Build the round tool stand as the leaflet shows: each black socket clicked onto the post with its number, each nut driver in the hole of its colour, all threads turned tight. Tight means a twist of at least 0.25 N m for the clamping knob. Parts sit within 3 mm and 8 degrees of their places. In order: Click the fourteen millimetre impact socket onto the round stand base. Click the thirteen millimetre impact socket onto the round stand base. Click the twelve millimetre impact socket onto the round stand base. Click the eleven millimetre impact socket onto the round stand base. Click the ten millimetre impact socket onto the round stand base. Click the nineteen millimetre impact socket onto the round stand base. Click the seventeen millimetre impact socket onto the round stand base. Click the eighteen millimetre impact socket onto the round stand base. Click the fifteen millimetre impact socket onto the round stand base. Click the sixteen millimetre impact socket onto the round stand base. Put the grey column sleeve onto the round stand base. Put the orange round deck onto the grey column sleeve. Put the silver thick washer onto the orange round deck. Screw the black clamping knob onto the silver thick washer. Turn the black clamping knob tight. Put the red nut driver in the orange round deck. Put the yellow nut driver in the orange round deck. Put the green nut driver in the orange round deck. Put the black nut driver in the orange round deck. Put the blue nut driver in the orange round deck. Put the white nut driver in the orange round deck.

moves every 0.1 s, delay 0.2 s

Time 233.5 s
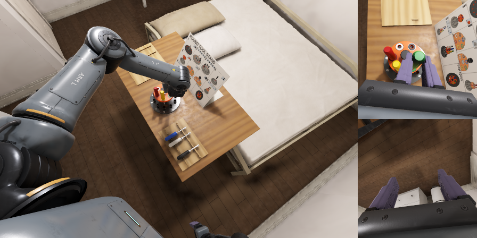C569 R520715189476597494526500403080e603614167 L489690378480573565595500530023e451584332

L500517501
L501523500e501518495
L500526500e502523493
L499525499e504520493
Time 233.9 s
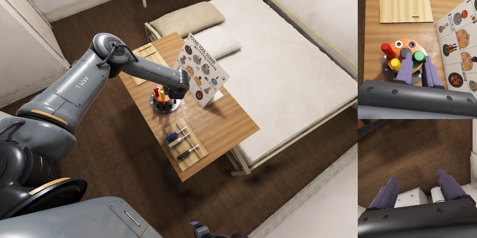C569 R520715189476597494526500403080e603614167 L489697378480573565595500530023e453590330

L501522499
L500516500
L500512500
L500508500
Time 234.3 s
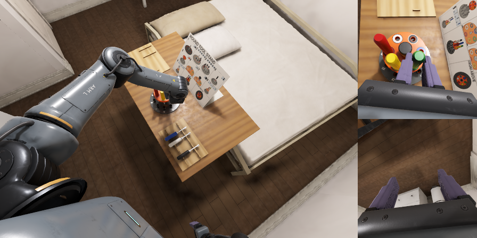C569 R520715189476597494526500403080e603614167 L489707378480573565595500530023e455597327

L500507500
L500504500
L500502500
hold
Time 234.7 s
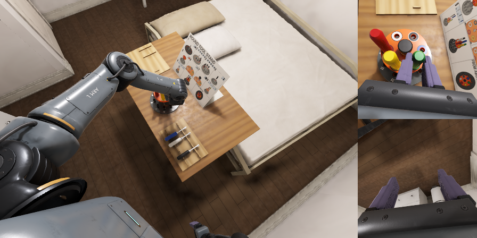C569 R520715189476597494526500403080e603614167 L489710378480573565595500530023e456600326

hold
L500501500500500500511
hold
hold
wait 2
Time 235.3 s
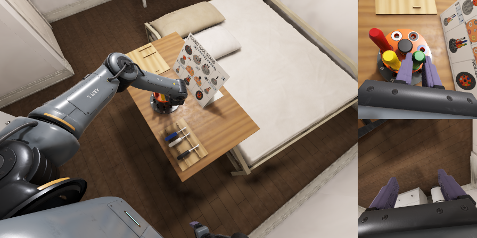C569 R520715189476597494526500403080e603614167 L489710378480573565595500530026e456600326

hold
L500498500
L500491500
L500483499
L501478496498498499500
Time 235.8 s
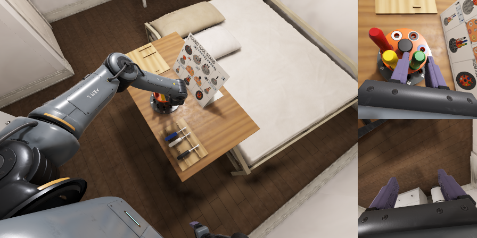C569 R520715189476597494526500403080e603614167 L489710378480573565595500530034e455599326

L502479489495494498500
L504486476490487496500
L506495462484480493500
L507501455481476490500e498501500
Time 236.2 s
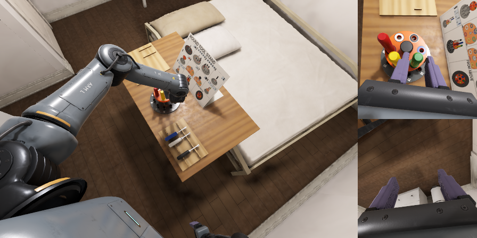C569 R520715189476597494526500403080e603614167 L489701374478577560593499536034e452594329

L507503452481475488500e492502501
L508505451482475486500e483505501
L508507450484474484500e474507501
L508508451485474482500
